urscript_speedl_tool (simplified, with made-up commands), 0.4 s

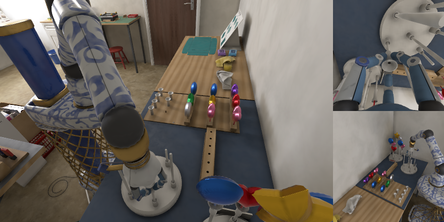R -78 457 221, 5 100 5, 48 -7 87, 10, tips 0 -12 147, 12 7 148, -12 6 147. Base. Camera 600, -4 64 77, 100 7 0

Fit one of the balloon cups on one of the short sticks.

speedl(in_tool([-0.001, -0.004, 0.031, 0.00, 0.00, 0.00]), a=5)
rq_move(255)
set_thumb([0.000, 0.000, 0.000])
set_index([0.000, 0.000, 0.000])
set_middle([0.000, 0.000, 0.000])
set_base([0.000, 0.000, 0.000])
